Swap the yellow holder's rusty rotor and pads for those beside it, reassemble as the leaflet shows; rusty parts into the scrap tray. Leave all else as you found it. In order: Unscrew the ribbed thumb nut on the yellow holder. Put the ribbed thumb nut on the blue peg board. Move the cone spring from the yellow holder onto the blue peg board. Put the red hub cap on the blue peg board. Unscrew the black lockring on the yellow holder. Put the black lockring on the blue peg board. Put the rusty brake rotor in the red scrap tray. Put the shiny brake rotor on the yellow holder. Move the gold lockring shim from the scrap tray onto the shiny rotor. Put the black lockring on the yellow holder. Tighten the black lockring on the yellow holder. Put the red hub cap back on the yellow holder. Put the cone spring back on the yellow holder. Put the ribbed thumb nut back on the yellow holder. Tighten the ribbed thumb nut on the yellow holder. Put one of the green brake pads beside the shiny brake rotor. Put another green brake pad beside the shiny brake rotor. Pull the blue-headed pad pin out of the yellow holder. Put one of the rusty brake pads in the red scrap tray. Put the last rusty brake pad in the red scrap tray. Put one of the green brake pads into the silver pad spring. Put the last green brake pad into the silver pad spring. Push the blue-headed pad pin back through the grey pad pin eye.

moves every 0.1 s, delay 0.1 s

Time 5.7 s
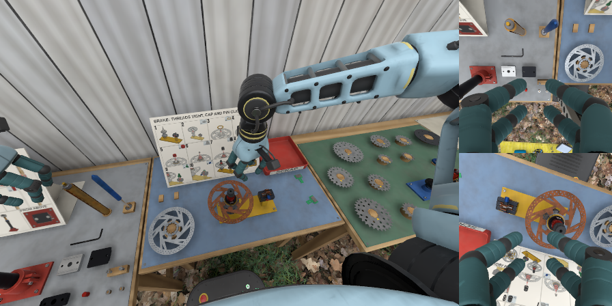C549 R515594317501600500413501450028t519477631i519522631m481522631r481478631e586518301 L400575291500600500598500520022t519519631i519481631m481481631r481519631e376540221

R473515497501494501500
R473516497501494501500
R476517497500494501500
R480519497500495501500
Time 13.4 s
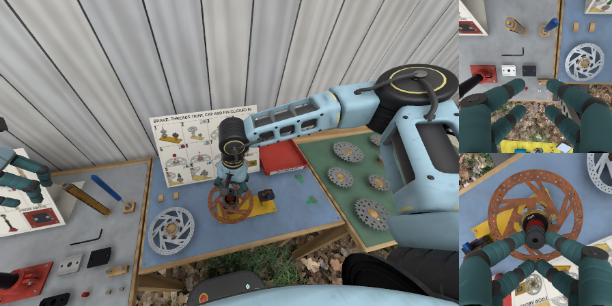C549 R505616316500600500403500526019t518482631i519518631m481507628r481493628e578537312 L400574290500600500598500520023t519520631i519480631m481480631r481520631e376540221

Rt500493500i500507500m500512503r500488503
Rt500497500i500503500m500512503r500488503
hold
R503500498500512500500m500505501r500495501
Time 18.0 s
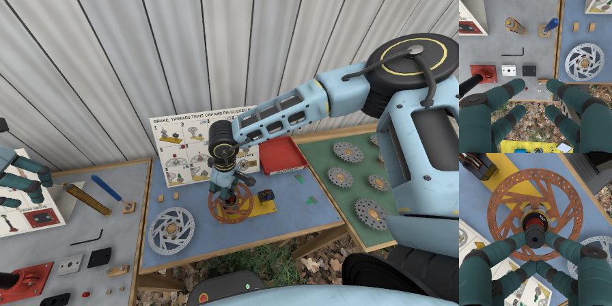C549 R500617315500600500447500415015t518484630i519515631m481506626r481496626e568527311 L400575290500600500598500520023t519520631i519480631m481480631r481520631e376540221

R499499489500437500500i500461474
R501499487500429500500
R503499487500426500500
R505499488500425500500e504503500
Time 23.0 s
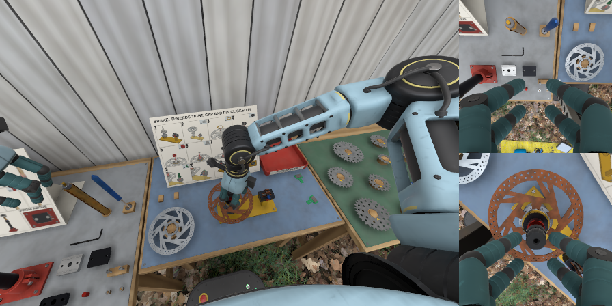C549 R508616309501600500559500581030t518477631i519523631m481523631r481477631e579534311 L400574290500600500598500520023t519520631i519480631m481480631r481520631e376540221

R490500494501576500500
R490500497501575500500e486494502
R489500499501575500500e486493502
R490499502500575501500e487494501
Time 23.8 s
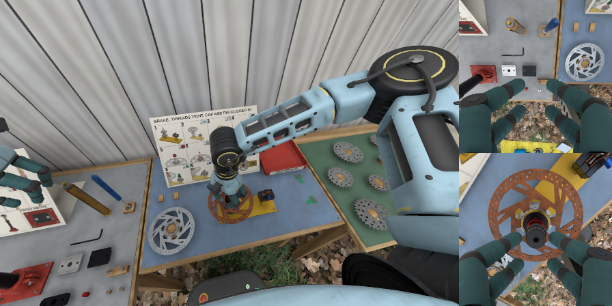C549 R501617309500600500575500433030t518477631i519523631m481523631r481477631e571531312 L400574291500600500598500520023t519520631i519480631m481480631r481520631e376540221

R497499510501576500500
R500499511500575500500
R502499511500575500500
R503500509500563501500
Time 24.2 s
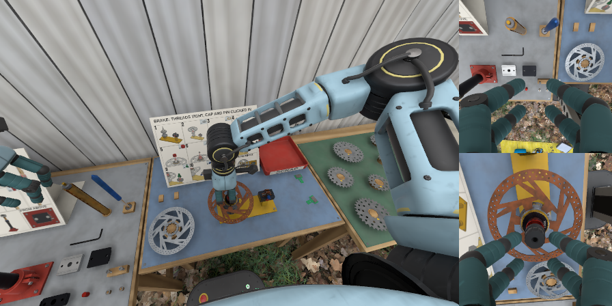C549 R499616312501600500500500400030t518477631i519523631m481523631r481477631e568529311 L400574290500600500598500520023t519520631i519480631m481480631r481520631e376540221

R503500505500541500500
hold
hold
hold
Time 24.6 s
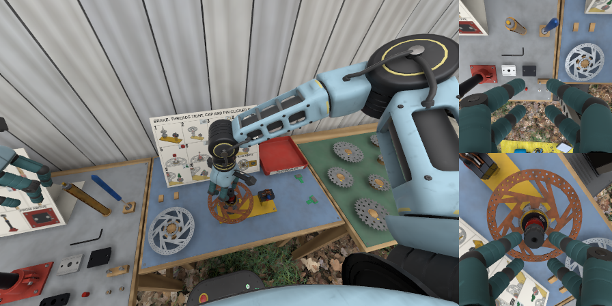C549 R500616314500600500448500415030t518477631i519523631m481523631r481477631e568528311 L400574290500600500598500520023t519520631i519480631m481480631r481520631e376540221

hold
Rt500505500i500495500m500496500r500504500
Ri500490500
Rt500505500i500496500m500496500r500504500
Ri500495500m500496500r500504500
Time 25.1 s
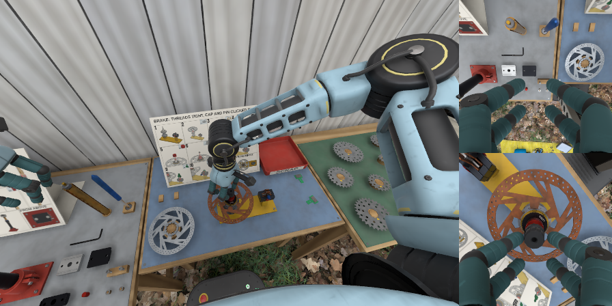C549 R500616314501600500446500416024t518480631i519520631m481520631r481480631e568528311 L400574290500600500598500520023t519520631i519480631m481480631r481520631e376540221

Rt500499500i500501500m500496500r500504500
Rt500499500m500496500r500504500
Rt500502500i500498500m500499500r500501500
Rt500513496i500482493m500486494r500515494
Rt500523490i500468483m500472484r500528484
Rt500528485i500461474m500464476r500536476
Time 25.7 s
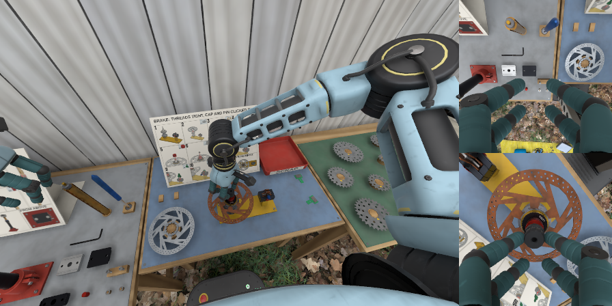C549 R500616314501600500447500415019t518481631i519516631m481514630r481486630e568528311 L400574290500600500598500520023t519520631i519480631m481480631r481520631e376540221

R501499499501496501500i500462475m500474482r500526482
R500499495501477501500t500527486
R499499492500455500500i500462475m500475483
R499499489500437500500e499505502
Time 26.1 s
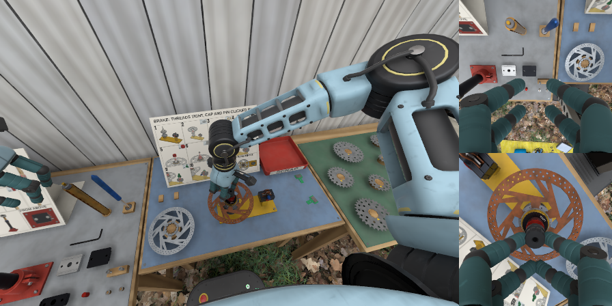C549 R500616314500600500452500412015t518484630i519515630m481505626r481495626e569528311 L400574290500600500598500520023t519520631i519480631m481480631r481520631e376540221

R501499487500429500500
R503499487500426500500
R505499488500425500500
R507499489500425500500
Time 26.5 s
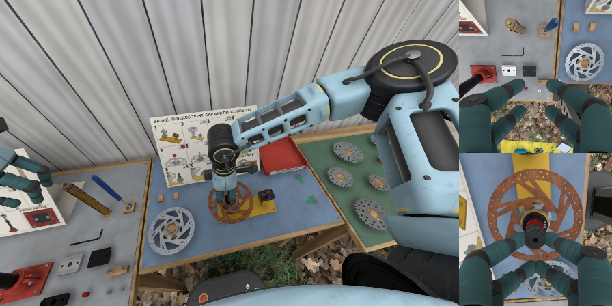C549 R499617311500600500522500403015t518484630i519515630m481505626r481495626e569530311 L400574290500600500598500520023t519520631i519480631m481480631r481520631e376540221

R509499491500425500500e509504500
R511499493500425500500t500525487r500525483
R512499495500424500500
R512499497500424500500
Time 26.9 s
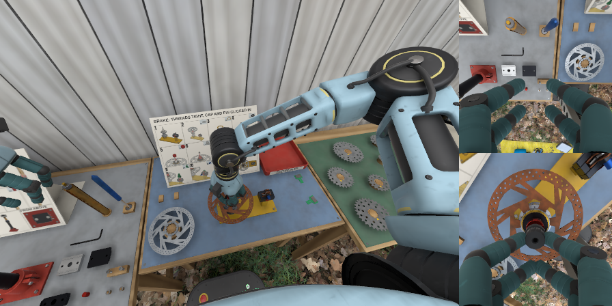C549 R502617308500600500587500451015t518484630i519515631m481505626r481495626e572532312 L400575290500600500598500520023t519520631i519480631m481480631r481520631e376540221

R512499500500424500500t501525488i500462476m500476484r500524484
R512499502500425500500e512504498
R511499504500425500500e512502497
R509499507500425500500e510504498
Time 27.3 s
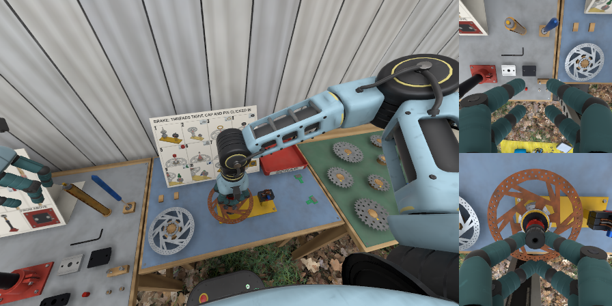C549 R505617308500600500595500532015t519484630i519515631m481505626r481495626e576534311 L400575291500600500598500520023t519520631i519480631m481480631r481520631e376540221

R508499509500424500500t500524489i500463477m500477485e510504498
R505499510500424500500r500523485e507504499
R503499511500424500500t500523489i500464477
R500499511500425500500i500464478m500478486
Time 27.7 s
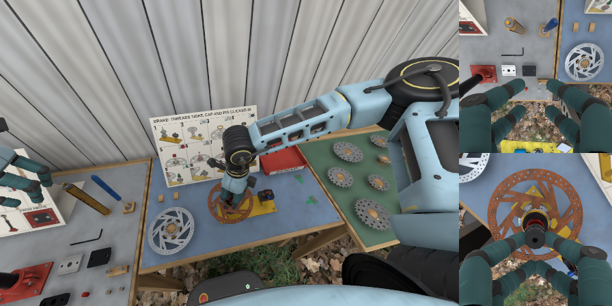C549 R508617310500600500540500592015t519484630i519515631m481505626r481495627e579534310 L400574291500600500598500520023t519520631i519480631m481480631r481520631e376540221

R498499511500425500500r500522486
R496499510500425500500e497504502
R493499509500424500500e493504503
R491499507500424500500e493502503
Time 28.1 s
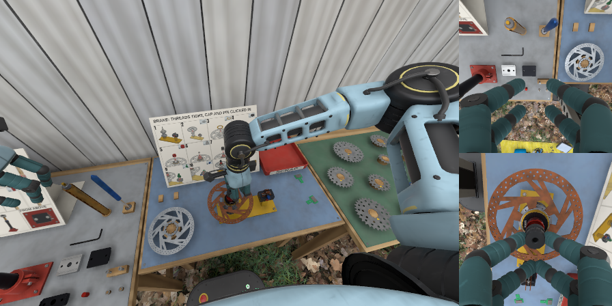C549 R508616314500600500459500591015t519484630i519515631m481505627r481495627e580536311 L400574290500600500598500520023t519520631i519480631m481480631r481520631e376540221

R491499505500428500500
R493499503500448500500
R496499500500470500500
R498499499
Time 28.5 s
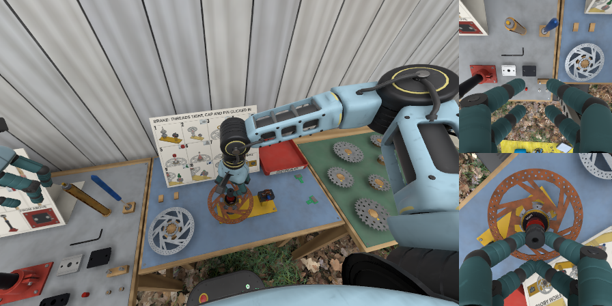C549 R506616316500600500407500536015t519484630i519515631m481505627r481495627e578537311 L400574290500600500598500520023t519520631i519480631m481480631r481520631e376540221

hold
hold
hold
hold
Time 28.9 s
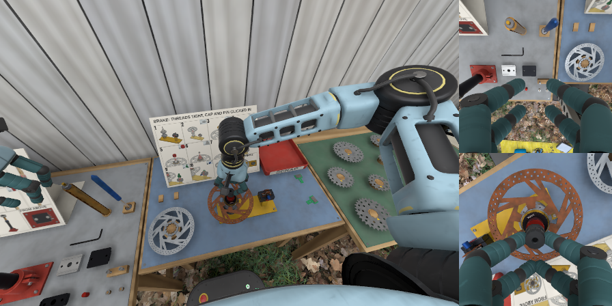C549 R505616317500600500403500525016t519483631i519516631m481505627r481495627e578537312 L400574290500600500598500520023t519520631i519480631m481480631r481520631e376540221

Rt500512496i500481492m500489494r500512494
Rt500501500i500501500m500499500r500499500
Rt500498500i500502500m500502500r500498500
Rt500496500i500504500m500504500r500496500
Rt500494499i500505499m500510501r500491501
Rt500494500i500506500m500512503r500489503
Rt500497500i500504500m500512503r500489503
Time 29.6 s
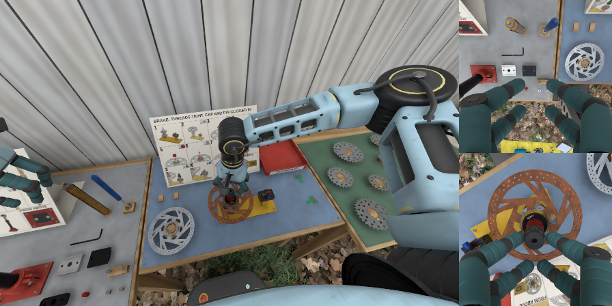C549 R505616317500600500403500526026t519478630i519520631m481511628r481489628e578537312 L400574290500600500598500520023t519520631i519480631m481480631r481520631e376540221

Rt500500501m500509503r500491503
R503500498500513500500
R507499497500535500500r500496501
R509499495500556500500m500502500
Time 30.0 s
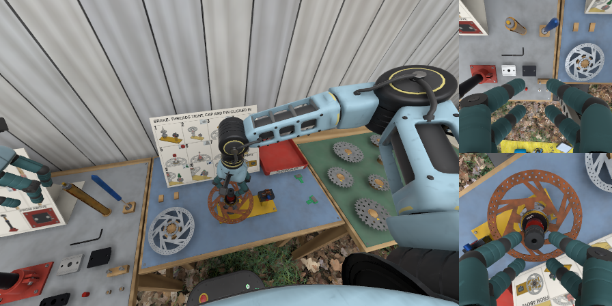C549 R505616316500600500405500532030t519477631i519523631m481521631r481479631e578537312 L400574290500600500598500520023t519520631i519480631m481480631r481520631e376540221

R510499492500568500500e507495497
R509500490500573500500m500501500e506493497
R507500489500574500500
R505500488500575500500
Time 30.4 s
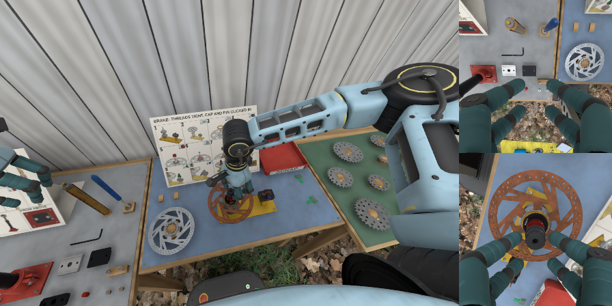C549 R508616314500600500451500587030t519477631i519523631m481523631r481477631e580536311 L400574290500600500598500520023t519520631i519480631m481480631r481520631e376540221

R502499488500575500500
R500500487500576500500e497495500
R497500488500576500500e494495501
R495500489501575500500e491493501
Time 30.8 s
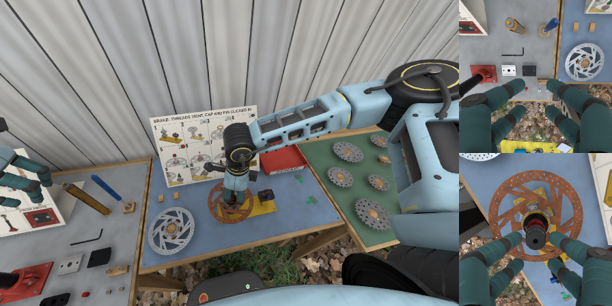C549 R508616311500600500531500595030t519477631i519523631m481523631r481477631e580535310 L400574291500600500598500520023t519520631i519480631m481480631r481520631e376540221

R493500490501575500500e490495502
R492499492501575500500e488495502
R490499494500575501500e487496502
R490499497500576501500e487494501
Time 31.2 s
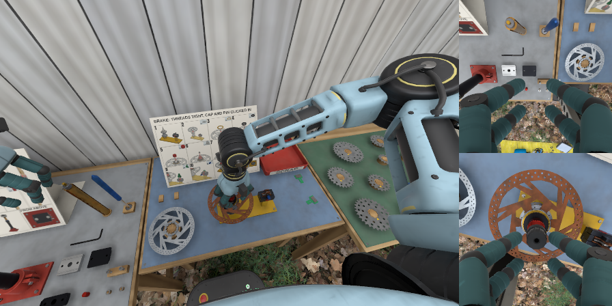C549 R506616308501600500591499541030t519477631i519523631m481523631r481477631e577533311 L400575291500600500598500520023t519520631i519480631m481480631r481520631e376540221

R489500499500576501500
R490500502500576500500
R490500504500575500500
R492500506500575500500
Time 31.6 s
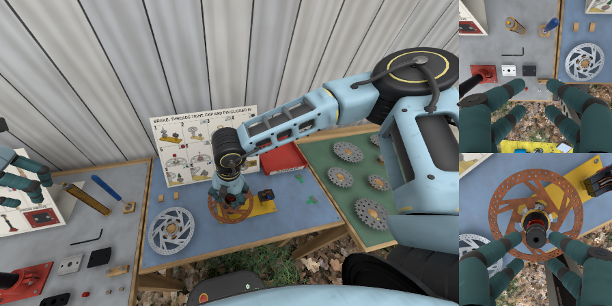C549 R502616308500600500591500459030t519477631i519523631m481523631r481477631e573531312 L400574291500600500598500520023t519520631i519480631m481480631r481520631e376540221

R493500508501575500500e489494500
R495499509501575500500e491493499
R497499510501575500500e493492499
R500499511500575500500e495493498
